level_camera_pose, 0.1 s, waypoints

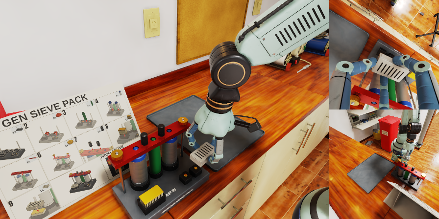R 109 402 411, -6 99 10, -76 2 -65, 37, tips 0 -25 145, 25 14 146, -23 13 145. Base. Camera 570, -1 55 83, 100 2 0
R527601353494599510424502435037t500500500i500500500m500500500 B500500500

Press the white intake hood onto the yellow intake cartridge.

R505601334495600508424501436022t500520491i467483479m531489483
